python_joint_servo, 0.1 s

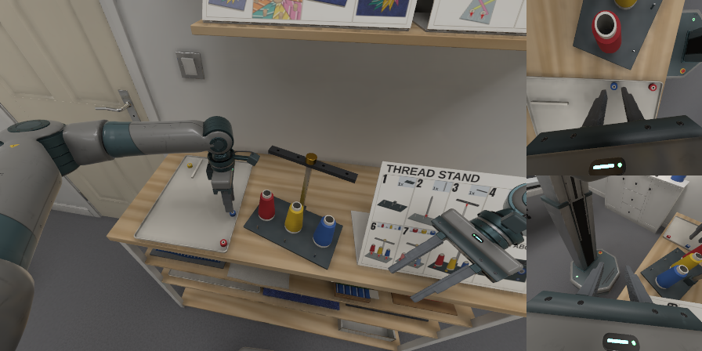R joints 95 80 -114 125 -48 65 -90, 332 -270 146, -35 69 -64, 89 45 0, 49. L joints 81 37 -92 110 81 -85 -9, 556 159 66, 0 0 -100, -99 -12 0, 34. Torso joints 740. Base. Head 6 45. Camera 136 7 627, 70 7 -71, 10 -99 0
right.servo_j([1.658, 1.402, -1.987, 2.189, -0.829, 1.135, -1.577])
right.gripper.move(0.049)
left.servo_j([1.413, 0.650, -1.602, 1.926, 1.408, -1.492, -0.163])
left.gripper.move(0.034)
torso.move(0.740)
base.move(0.000, 0.000, 0.000)
head.move(0.104, 0.786)

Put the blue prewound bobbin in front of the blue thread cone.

left.servo_j([1.400, 0.648, -1.610, 1.919, 1.393, -1.484, -0.171])
